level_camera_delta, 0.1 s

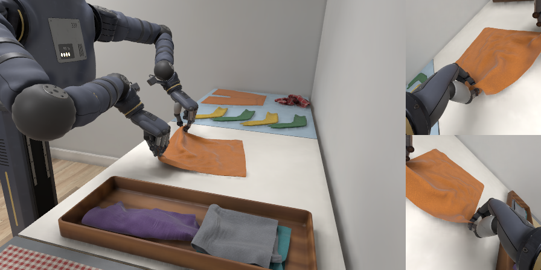R -119 353 804, 1 100 5, 99 0 -11, 0, tips 16 42 123, 17 52 124, 7 45 63, -10 43 56, -22 42 51. L -55 351 1031, -4 100 -4, -90 -1 44, 0, tips 17 -39 123, 17 -54 124, 6 -45 62, -10 -43 56, -22 -42 51. Base. Camera 401, 1 34 94, 100 -4 0

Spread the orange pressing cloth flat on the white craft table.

R496505500499499496500t501511496i502489495m500500500r500500500l500500500 L491494508505496513501t501487495i502512495m500501501r500501500l500500500 B500500500
